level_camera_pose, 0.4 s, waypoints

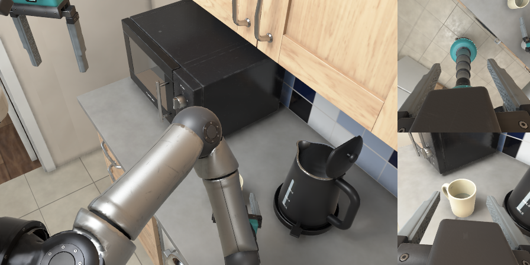R 83 799 552, 1 40 92, 99 11 -6, 80. L -252 408 572, 0 100 0, 98 0 -20, 80. Camera 1861, 0 72 69, 100 1 0
R521700388501540592599511494080 L437602393500600500598500480080

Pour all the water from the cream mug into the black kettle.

R520716395502547588600502497080
